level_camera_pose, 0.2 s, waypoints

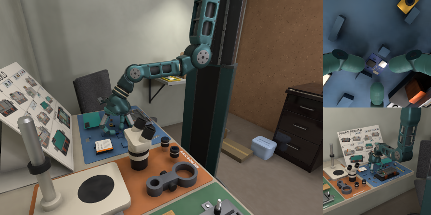R -160 352 579, 0 100 0, 85 0 52, 35, tips 0 -26 137, 22 13 136, -22 13 136. Base. Camera 1160, 1 38 92, 100 -2 0
R460588395500600500585500552035t500500500i500500500m500500500 B500500500

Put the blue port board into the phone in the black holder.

R460589395500600500586500551035i501500500
